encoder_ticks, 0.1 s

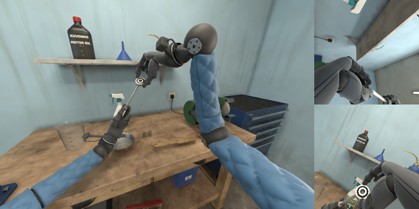R joints 90 15 -18 108 40 -102 36, 574 -118 1285, 47 37 -80, 82 15 55, 20, tips 17 20 124, 25 68 125, 6 44 68, -13 42 60. L joints 75 8 -74 55 44 55 162, 642 -43 1151, -33 -39 86, -84 54 -8, 7, tips 17 -35 123, 24 -57 124, 6 -61 124, -14 -43 57. Torso joints 280. Head -20 19. Camera 177 -33 1324, 89 -32 -33, -34 -94 0
3073,2218,1838,3273,2502,884,2461,20,17,20,124,25,68,125,6,44,68,-13,42,60,2905,2135,1209,2672,2543,2674,3896,7,17,-35,123,24,-57,124,6,-61,124,-14,-43,57,280,1820,2263

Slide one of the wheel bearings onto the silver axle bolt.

3067,2220,1832,3277,2501,891,2464,5,18,25,123,24,62,124,6,44,68,-13,42,60,2906,2136,1210,2677,2544,2672,3894,0,20,-58,114,23,-47,120,6,-47,118,-13,-42,56,278,1821,2262
